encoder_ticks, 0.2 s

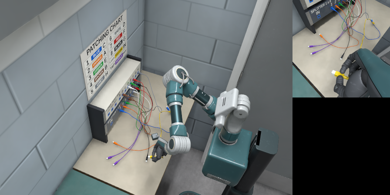R joints 122 0 -91 121 -81 97 19, 339 131 239, 31 41 -86, 34 -89 -30, 0, tips 19 36 107, 19 56 109, 6 45 63, -10 43 56, -22 42 51. Torso joints 634. Base. Camera 146 774 1345, 25 -65 -72, -92 -39 4
3432,2047,1013,3420,1126,3156,2265,0,19,36,107,19,56,109,6,45,63,-10,43,56,-22,42,51,634,0,0,2048

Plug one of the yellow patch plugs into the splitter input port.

3436,2036,1017,3414,1120,3155,2267,0,20,43,103,20,49,105,6,45,63,-11,43,56,-21,41,51,634,0,0,2048
